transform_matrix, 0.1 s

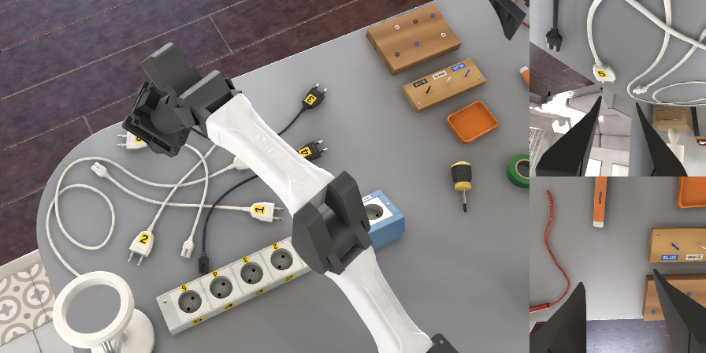R 397 -293 122, 1 3 -100, 4 100 3, 75. L 636 373 87, 51 33 -79, -54 84 0, 35. Camera 142 584 1082, 30 -28 -91, -63 -77 3
right matrix: -0.999 0.042 0.012 0.397 0.043 0.999 0.029 -0.293 -0.010 0.029 -1.000 0.122; gripper: 0.075
left matrix: -0.666 -0.544 0.510 0.636 -0.430 0.839 0.333 0.373 -0.609 0.003 -0.793 0.087; gripper: 0.035

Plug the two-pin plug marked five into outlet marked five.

left matrix: -0.592 -0.580 0.560 0.665 -0.456 0.814 0.361 0.369 -0.665 -0.041 -0.746 0.082
